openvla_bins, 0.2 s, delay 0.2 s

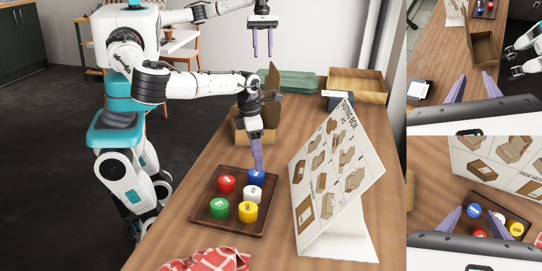R 170 76 1130, 19 87 46, 3 47 -88, 77. L 259 -352 1564, 2 100 -4, -100 2 -1, 50. Base. Camera 685, -1 -88 -47

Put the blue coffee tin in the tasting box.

128 141 134 128 128 128 153 128 128 128 128 128 128 99 128 128 128
